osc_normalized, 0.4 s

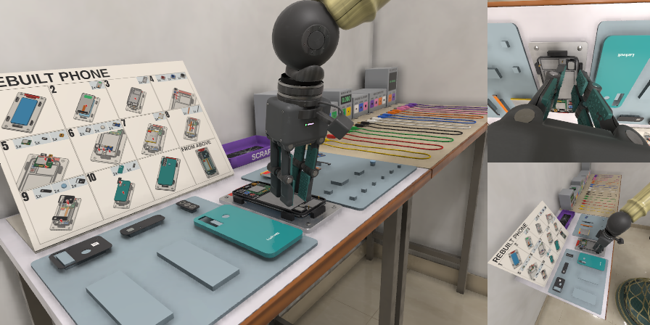R 677 -101 935, 18 -6 -98, 32 95 0, 23. Camera 370 319 1140, 67 -69 -29, -73 -68 -7

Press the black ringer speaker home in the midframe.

[0.022, 0.017, -0.002, 0.009, 0.029, 0.433, 0.60]
